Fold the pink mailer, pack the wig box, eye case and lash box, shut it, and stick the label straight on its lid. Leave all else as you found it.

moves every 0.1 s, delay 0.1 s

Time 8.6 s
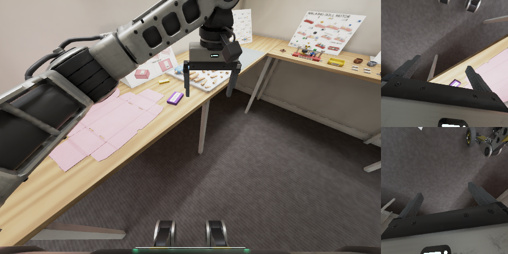C548 R638567261500600500400500500110e615511193 L512556331500600500400500500110e450529307 E500549

R499500501 B500500475
L499500500 B500500483
B500500492
R500500501 B503500498
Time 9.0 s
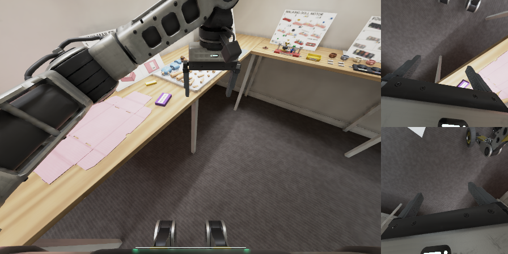C548 R638567261500600500400500500110e615511193 L512556331500600500400500500110e450529308 E500549

B511500500
B523500500
B535500500
B545500499
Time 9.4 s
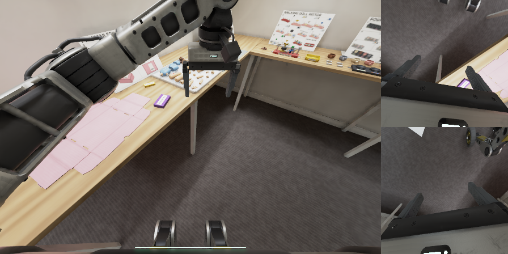C548 R638567262500600500400500500110e615511194 L512555331501600500400501500110e450529308 E500549

B552500499
B558500499
B563500499
B565500498
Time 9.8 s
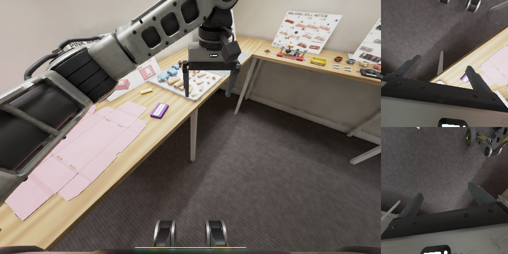C548 R638567262500600500400500500110e615511193 L512555331501600500400501500110e450529308 E500549

B565500498
B563500499
B559500499
B553500499
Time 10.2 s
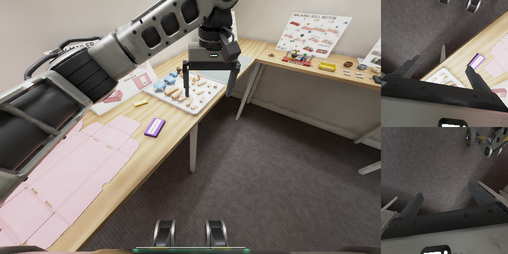C548 R638567262500600500400500500110e615511193 L512556331501600500400501500110e450529307 E500549

B546500499
B537500499
B526500500
B514500500
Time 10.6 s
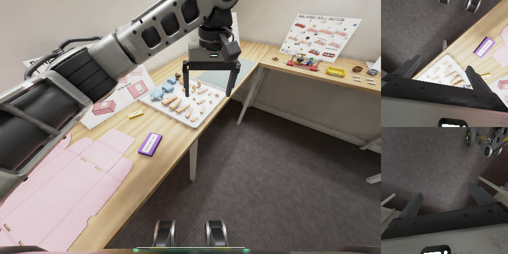C549 R638567261500600500400500500110e615511193 L512556331501600499400501500110e450529307 E500549

B504500501
B500500506
B499500515
B500500524
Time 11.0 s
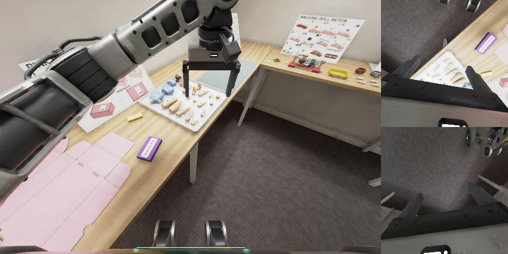C548 R638567262500600500400500500110e615511193 L512555331500600500400500500110e450529308 E500549

R499500501 L499500501 B501500533
L499500500 B501500541
B500500548
L499500500 B500500554
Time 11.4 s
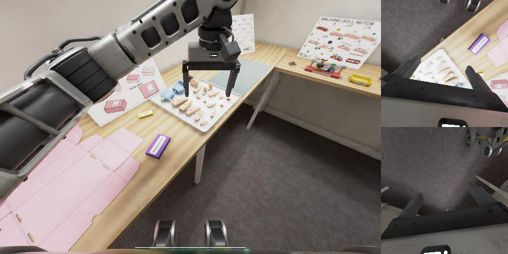C548 R638567262500600500400500500110e615511193 L512555331500600500400500500110e450529307 E500549

R500500500 B500500561
R500500501 B500500567
B500500572
B500500575
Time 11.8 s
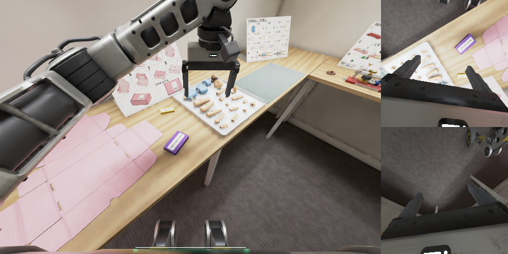C548 R638567262500600500400500500110e615511193 L511555331501600500400501500110e450529307 E500549

B500499578
B500499580
R500500501 B500500581
L499500500 B500501581
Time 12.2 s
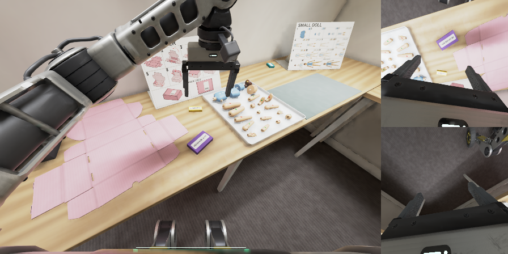C548 R638567262500600500400500500110e615511193 L511555331501600500400501500110e450529308 E500549

B500500580
B500500578
B500500576
B500500572
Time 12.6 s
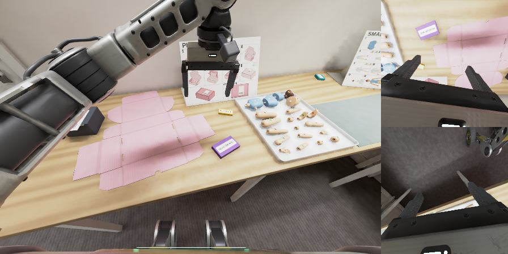C548 R638567262500600500400500500110e615511194 L511556331501600500400501500110e449530308 E500549

L500500500 B500500567
R500500499 B500500561
B500500555
R500500499 B500500549
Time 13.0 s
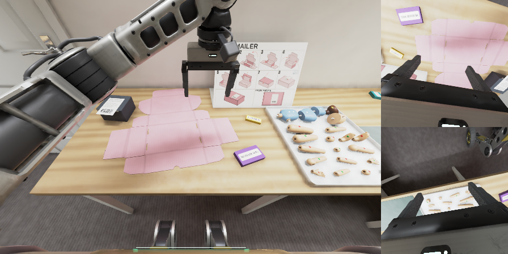C548 R638567262500600500400500500110e615511193 L511556331501600500400501500110e450530308 E500549

B500500541
L501500500 B500500533
B500500525
B500500516
